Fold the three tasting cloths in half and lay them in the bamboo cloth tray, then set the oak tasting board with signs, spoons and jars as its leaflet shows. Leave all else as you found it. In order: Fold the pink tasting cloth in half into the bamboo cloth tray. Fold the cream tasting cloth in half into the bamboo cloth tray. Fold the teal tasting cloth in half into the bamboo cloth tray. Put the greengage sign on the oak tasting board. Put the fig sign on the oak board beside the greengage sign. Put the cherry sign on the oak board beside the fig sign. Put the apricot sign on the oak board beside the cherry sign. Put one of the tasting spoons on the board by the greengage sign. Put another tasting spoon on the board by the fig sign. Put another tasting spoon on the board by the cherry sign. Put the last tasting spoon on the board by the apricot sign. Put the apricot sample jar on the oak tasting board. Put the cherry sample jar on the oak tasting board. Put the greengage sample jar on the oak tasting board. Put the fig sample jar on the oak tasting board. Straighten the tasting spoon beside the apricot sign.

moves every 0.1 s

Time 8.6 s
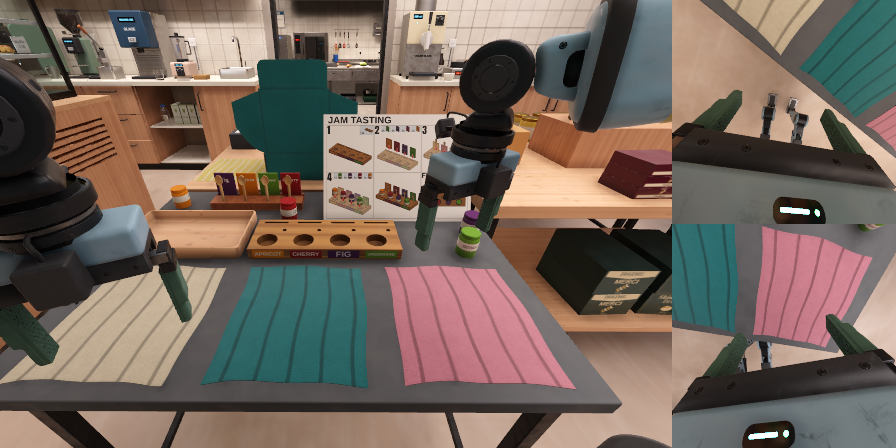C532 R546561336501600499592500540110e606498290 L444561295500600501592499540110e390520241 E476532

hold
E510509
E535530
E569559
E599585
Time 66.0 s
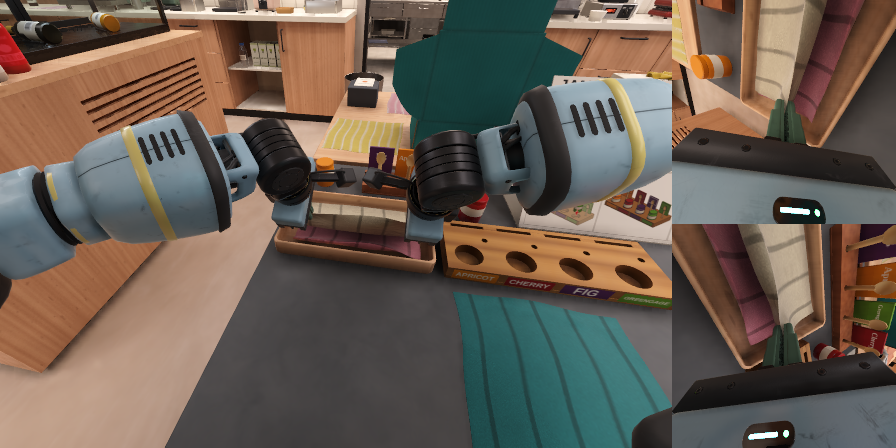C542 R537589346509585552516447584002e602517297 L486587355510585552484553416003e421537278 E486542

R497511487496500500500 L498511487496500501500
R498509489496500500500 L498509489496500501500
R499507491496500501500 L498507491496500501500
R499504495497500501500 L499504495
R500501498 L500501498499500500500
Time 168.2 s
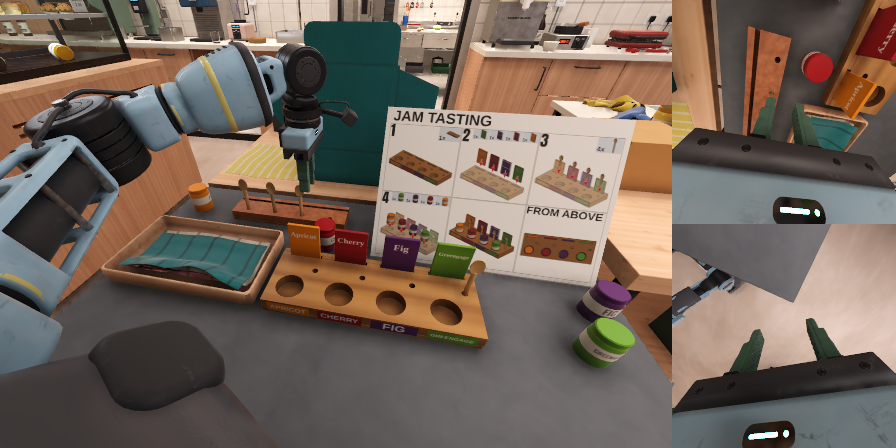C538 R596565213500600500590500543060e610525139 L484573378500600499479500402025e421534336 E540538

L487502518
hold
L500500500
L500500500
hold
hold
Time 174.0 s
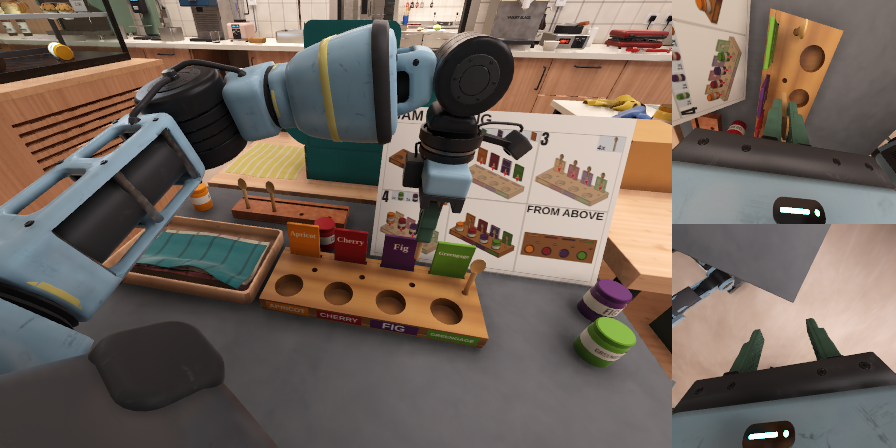C538 R596565213500600500590500543060e610525139 L533567328500600500480500402008e457525335 E540538

L505526498
L501527499e499510503
L499523500
L500516500
L500512500
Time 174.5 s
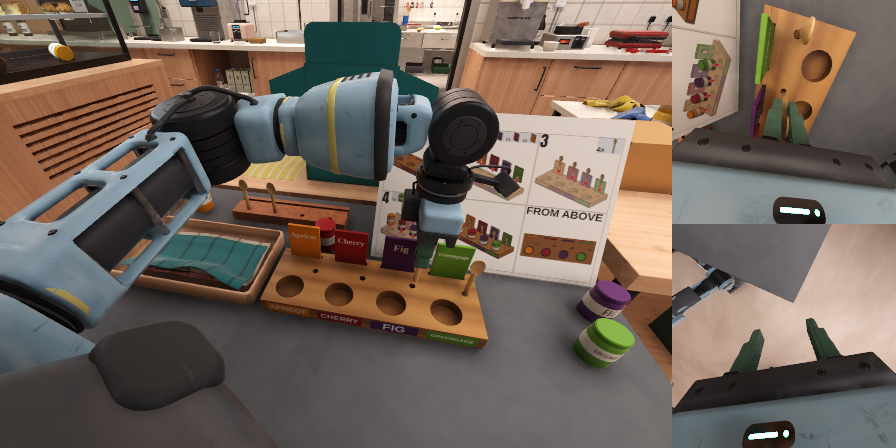C538 R596566213500600500590500543060e610525139 L534580328500600500480500402008e458531336 E540538

L500509500
hold
L500501500
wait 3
L499501501
L499503501
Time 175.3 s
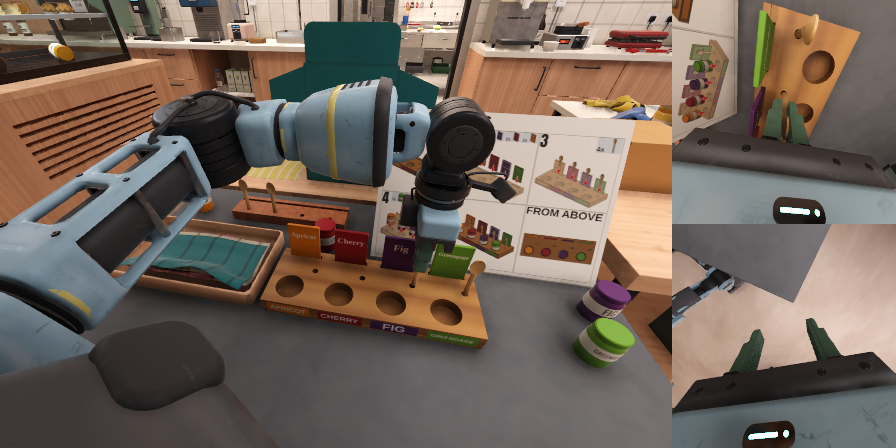C538 R596566213500600500590500543060e610525139 L534582328500600500480500402008e458533336 E540538

L499506501
L499506500
L500504500
hold
hold
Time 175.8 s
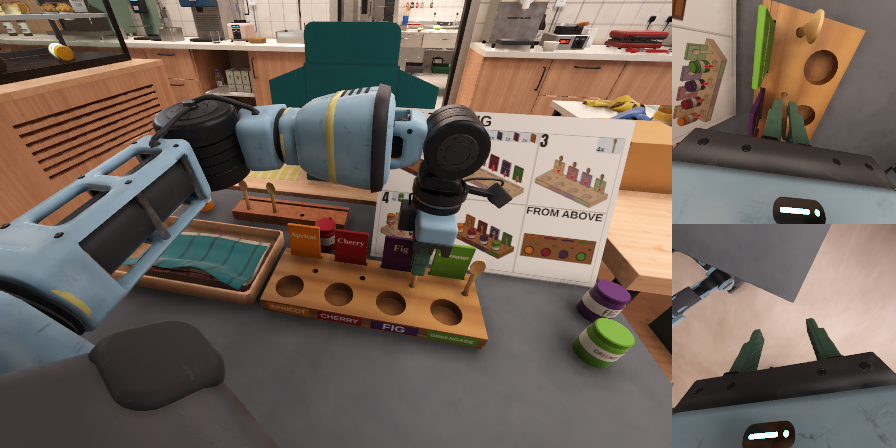C538 R596566213500600500590500543060e610525139 L534584328500600500480500402008e458534337 E540538

hold
L500503500
L500506500
L500507500
L499506500
L499506500
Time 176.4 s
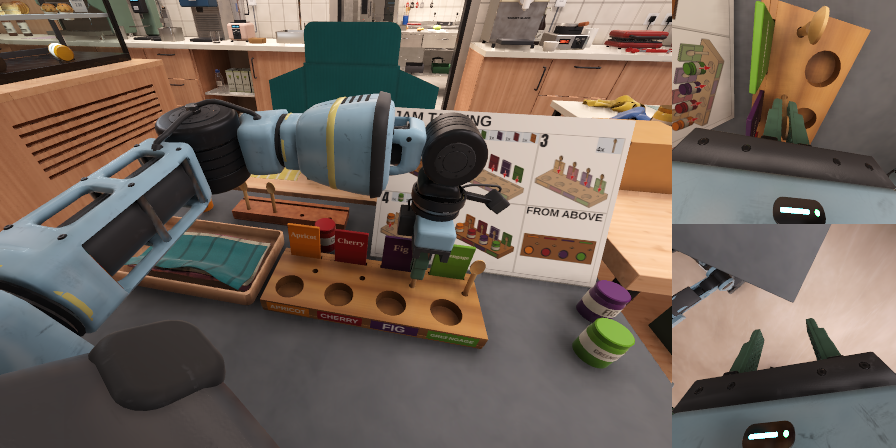C538 R596566213500600500590500543060e610525139 L534587328500600500480500402008e457535337 E540538

L500506500
hold
L500502500
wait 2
L500501500500500500511
L500500500
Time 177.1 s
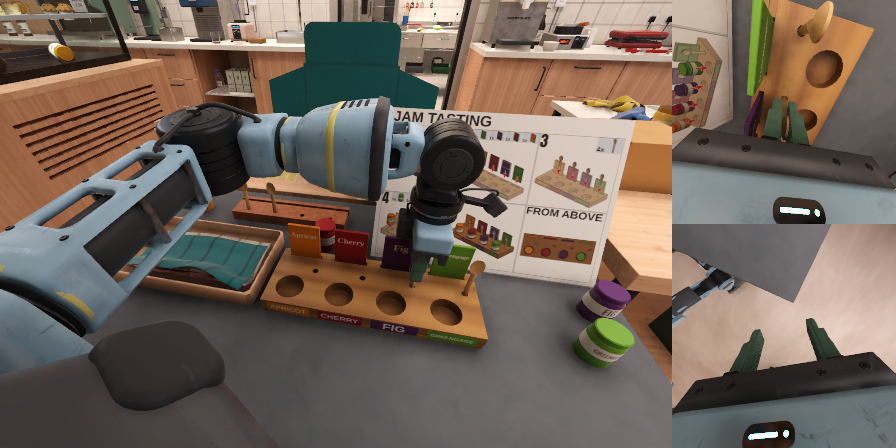C538 R596566213500600500590500543060e610525139 L534588328500600500480500402012e457536337 E540538

hold
L500497500
L500488500
L501479500
L501474500e501484498
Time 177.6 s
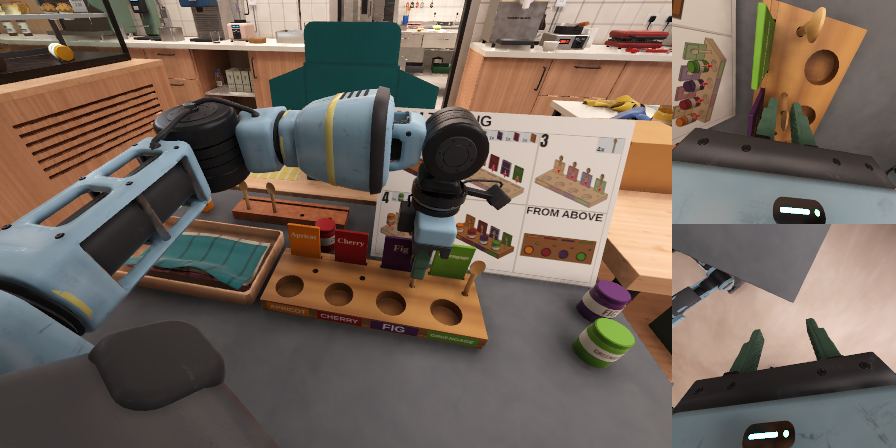C538 R596566213500600500590500543060e610525139 L534583328500600500480500402019e458534337 E540538

L500473500
L500473500
L500475500
L500485500
hold
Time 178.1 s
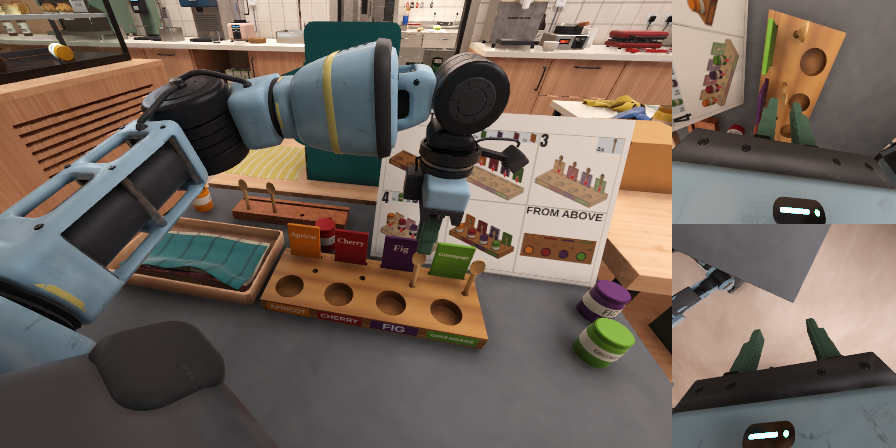C538 R596565213500600500590500543060e610525139 L534570328500600500480500402019e458527336 E540538

hold
L485500510
L469499521
L461499526e461501505
L462499525
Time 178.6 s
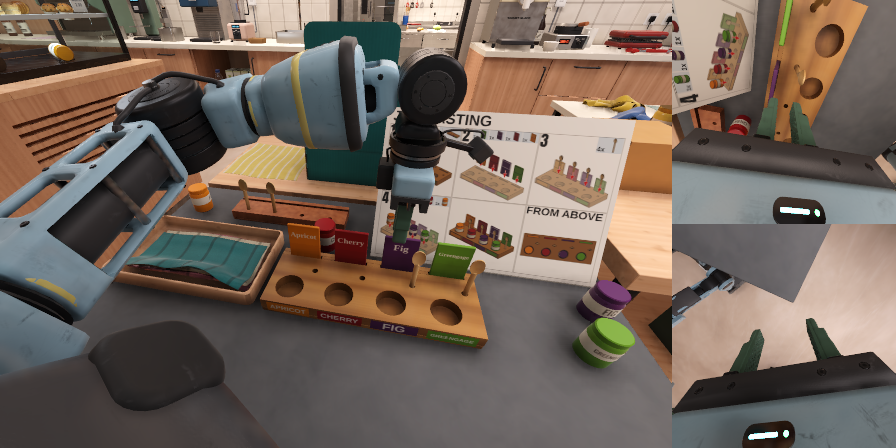C538 R596565213500600500590500543060e610525138 L523570335500600500480500402019e447528337 E540538

L463499524
L464499524
L463499525
L463499524e468503497
L464500524e471501496
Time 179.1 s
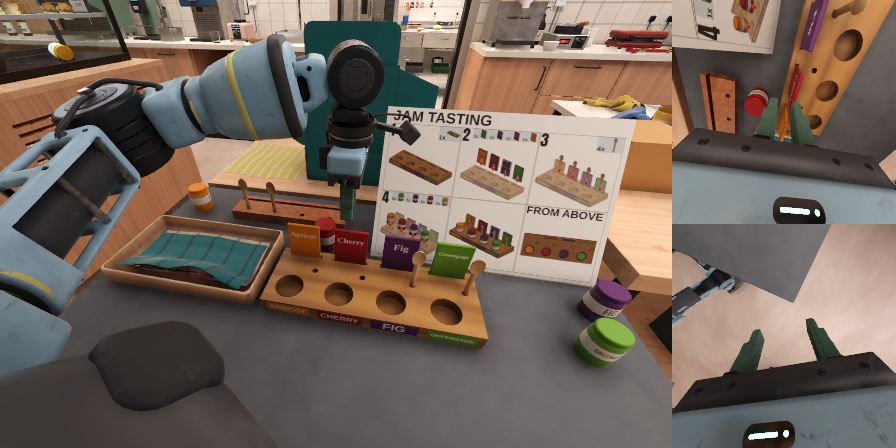C538 R596565213500600500590500543060e610525139 L503570349500600500480500402019e429531337 E540538

L465500525
L467502527
L469503528500500500503
L471503528
L472503528
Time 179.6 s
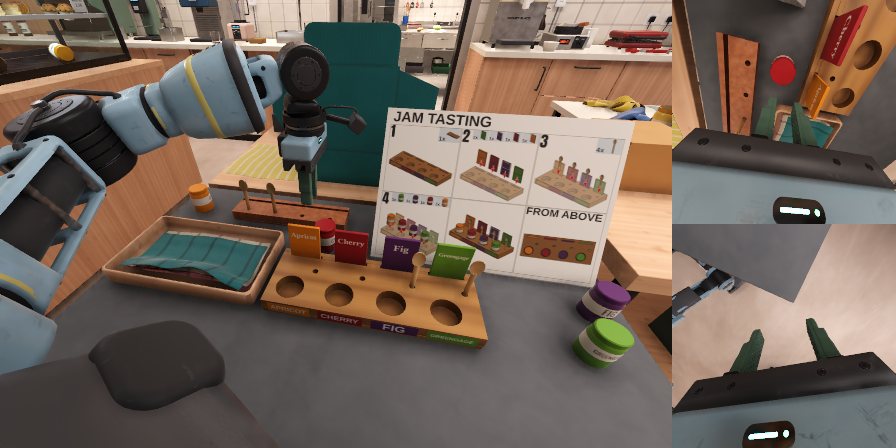C538 R596566213500600500590500543060e610526139 L486571364500600500480500402022e416534335 E540538

L472503529
L472504529e490500496
L472504528
L472504528500500500500
L472504529500500500503
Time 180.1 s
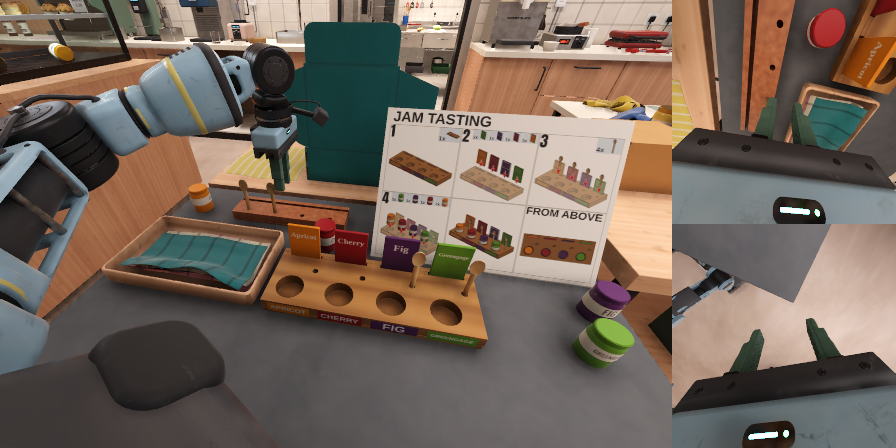C538 R596566213500600500590500543060e610525139 L470573379500600500479500402022e411535333 E540538

L474504527
L484502516
L495501505
hold
hold
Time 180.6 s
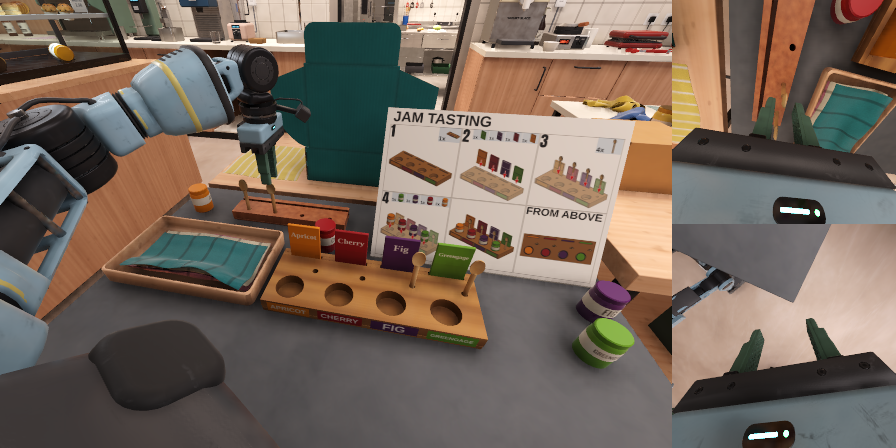C538 R596566213500600500590500543060e610525139 L463574387500600500479500402025e410536333 E540538

L500500500
hold
hold
L501510501
L501521501
L501522501
